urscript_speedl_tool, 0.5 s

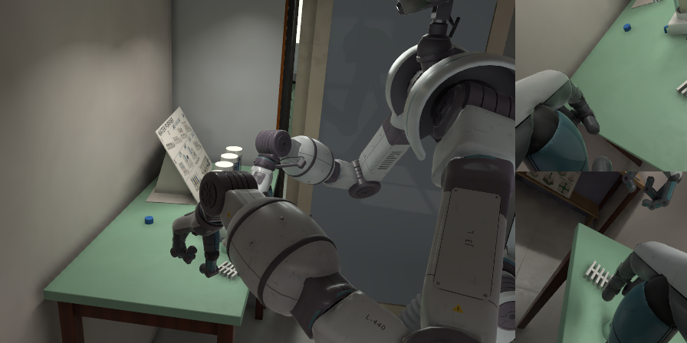R 21 582 1125, -7 100 1, -44 -2 -90, 49, tips 21 10 153, 21 105 155, 9 54 92. L -106 529 809, 0 100 0, 74 0 -67, 18, tips 24 -31 133, 25 -86 136, 9 -54 93. Base. Camera 663, 2 34 94, 100 -6 0

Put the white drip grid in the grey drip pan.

speedl(in_tool([0.005, 0.223, 0.043, 0.00, 0.12, 0.16]), a=5) # right
rq_move(149) # right
set_thumb([0.000, 0.000, 0.000]) # right
set_index([0.000, 0.000, 0.000]) # right
set_middle([0.000, 0.000, 0.000]) # right
speedl(in_tool([0.000, 0.000, 0.000, 0.00, 0.00, 0.00]), a=5) # left
rq_move(216) # left
set_thumb([0.000, 0.000, 0.000]) # left
set_index([0.000, 0.000, 0.000]) # left
set_middle([0.000, 0.000, 0.000]) # left
set_base([0.000, 0.000, 0.000])
